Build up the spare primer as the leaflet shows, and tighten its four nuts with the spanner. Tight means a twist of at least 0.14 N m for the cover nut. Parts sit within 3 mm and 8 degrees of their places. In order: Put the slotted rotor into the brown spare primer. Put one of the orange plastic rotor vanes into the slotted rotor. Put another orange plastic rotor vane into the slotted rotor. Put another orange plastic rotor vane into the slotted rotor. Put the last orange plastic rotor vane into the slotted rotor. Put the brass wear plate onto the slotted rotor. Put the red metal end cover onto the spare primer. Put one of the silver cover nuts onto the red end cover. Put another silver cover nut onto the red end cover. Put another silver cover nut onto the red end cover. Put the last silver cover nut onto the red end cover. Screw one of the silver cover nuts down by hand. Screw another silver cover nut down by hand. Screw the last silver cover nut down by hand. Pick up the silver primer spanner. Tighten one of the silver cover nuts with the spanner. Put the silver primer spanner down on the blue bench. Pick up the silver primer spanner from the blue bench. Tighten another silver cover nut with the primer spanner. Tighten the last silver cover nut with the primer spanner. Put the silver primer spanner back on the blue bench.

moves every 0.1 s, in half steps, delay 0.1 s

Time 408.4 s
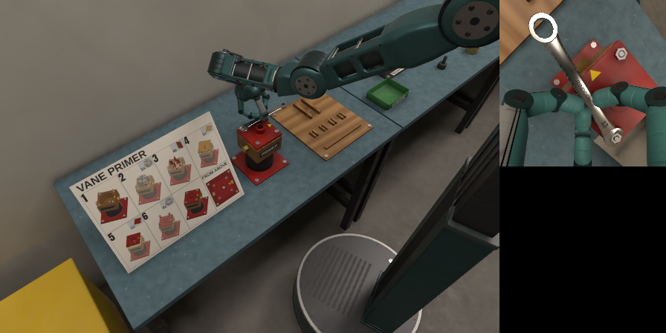C552 R505697455530594484444504417007t500492635i518510637m493504636e535629420

R510500508
R510500508
R510500508
R508498509
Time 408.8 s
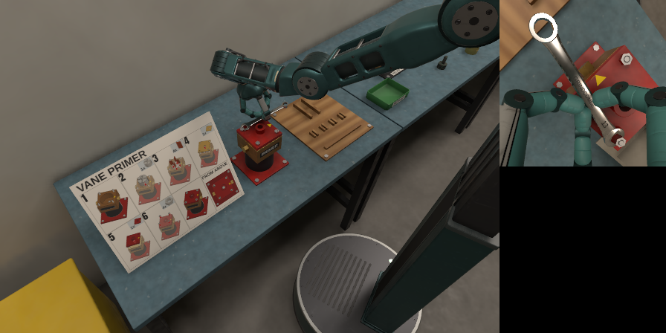C552 R507697457530594484444504417007t500492635i518510637m493504636e536630420

R508498509
R506500506
hold
hold
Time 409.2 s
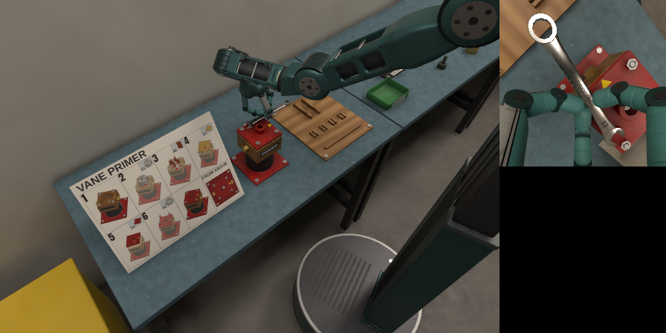C552 R508697459530594484444504417007t500492635i518510637m493504636e537631421

hold
R500494500
R500488500
R500480500500494500500
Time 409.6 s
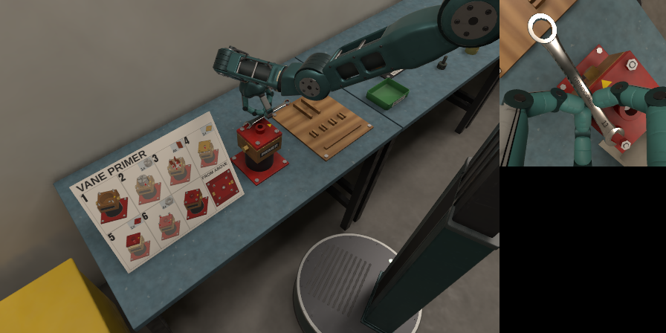C552 R508696459530594484444504417007t500492635i518510637m493504636e537631421

R500472500500488500500
R497468502500478500500
R496470505500468500500
R492476510500464500500
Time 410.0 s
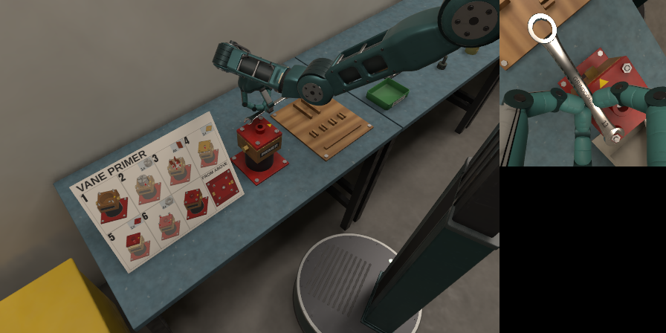C552 R507690459532594489458504409007t500492635i518510637m493504636e540635418

R489480516500462500500
R486486520499462498500
R483490522499462498500
R481494523500462500500
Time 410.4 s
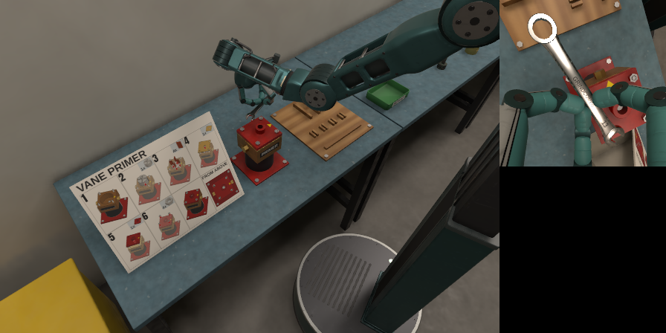C552 R505686464534594498485503401007t500492635i518510637m493504636e540636417

R482498525501460502500
R484500524500462500500
R486500523500462500500
R484500524500462500500
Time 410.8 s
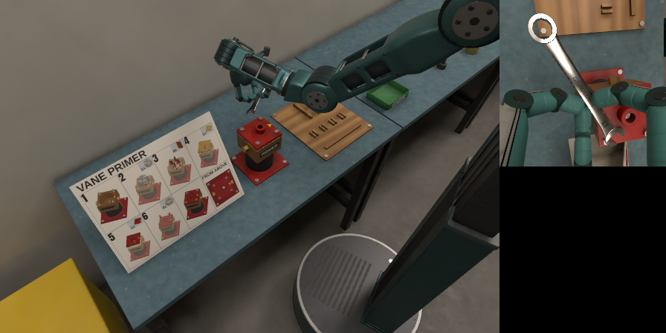C552 R500686470533594509518503402007t500492635i518510637m493504636e542637416

R484500524500462500500
R484502524500462500500
R486508523500462500500
R488514519501462502500
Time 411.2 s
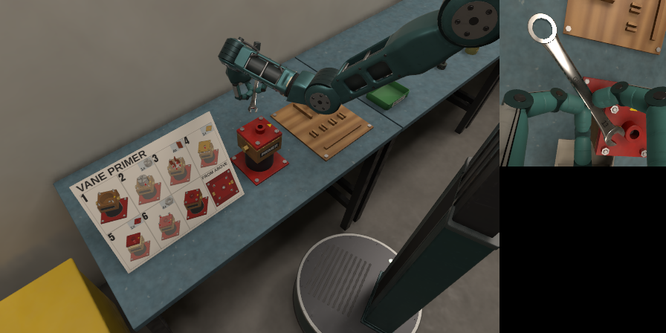C552 R497687475531594517542503409007t500492635i518510637m493504636e544639416

R491520515501462502500
R494524509500464500500
R496524505500466500500
R498522501500476500500
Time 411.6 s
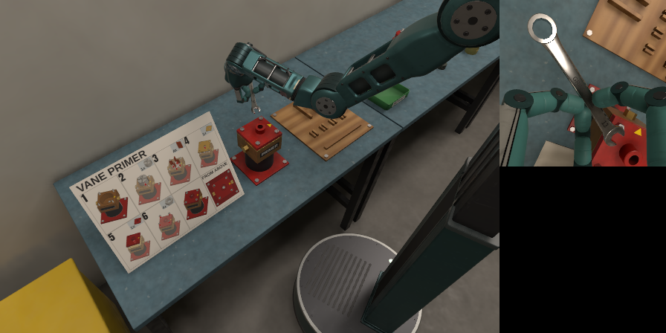C552 R495692477525594525565503424007t500492635i518510637m493504636e549642415

R500520500498486501500
R500512500498492501500
hold
R502500499501500502500
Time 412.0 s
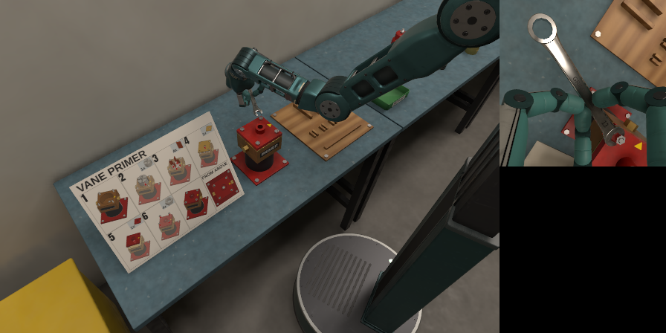C552 R495695477523594526571502429007t500492635i518510637m493504636e551644415

hold
hold
hold
hold
R507500507498516497500
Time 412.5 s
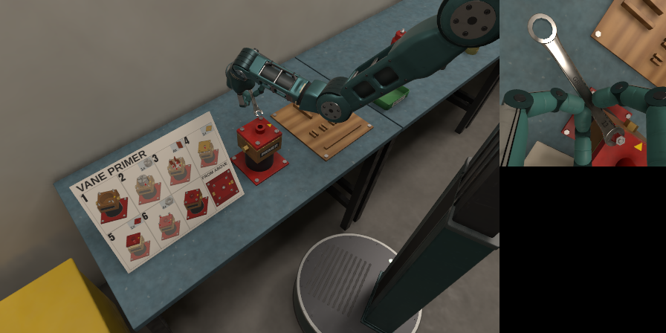C552 R496695477522594526570503429007t500492635i518510637m493504636e551644415

R518500515495532496500
R524500513497538499500
R527500509500536500500
R528498507500536500500
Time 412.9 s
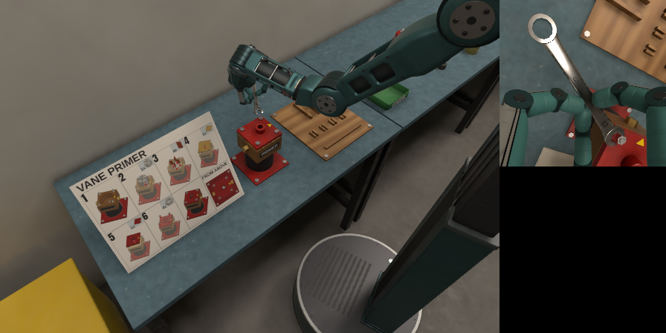C552 R500695479528594519553501415007t500492635i518510637m493504636e548641418

R526498505500536500500
R527500502499536498500
R528500499499534498500
R525498499502534499500
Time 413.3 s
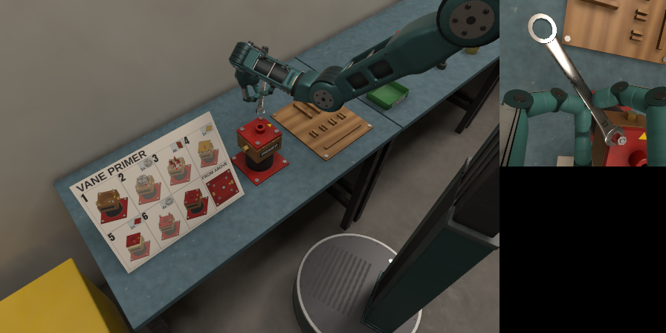C552 R506695480532594510529500404007t500492635i518510637m493504636e547639420

R527500498502536499500
R527498495500536500500
R528500492500534500500
R527504490499534498500
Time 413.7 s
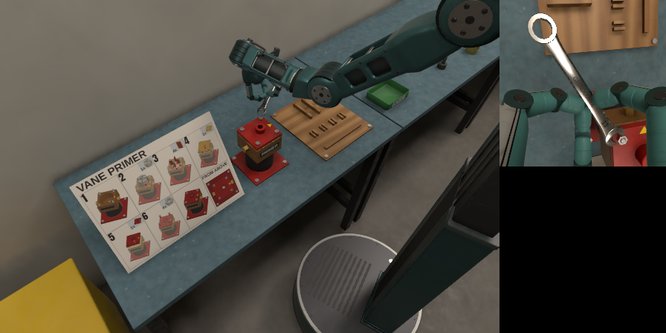C552 R511695479534594502502501400007t500492635i518510637m493504636e546638422

R524508490499532498500
R512508493500520500500
R502510492500508500500
R498506492
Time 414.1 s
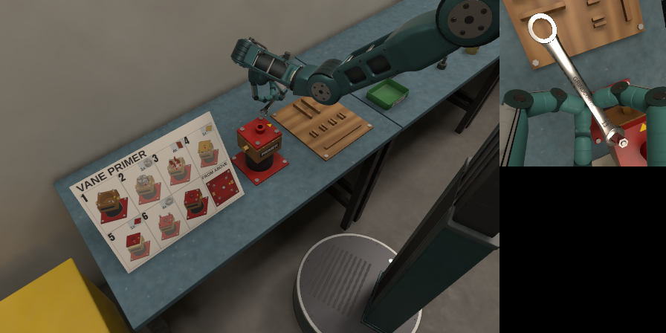C552 R515696477534594495484501401007t500492635i518510637m493504636e546637423

R498500492
R498498492
R496500493
R496500493
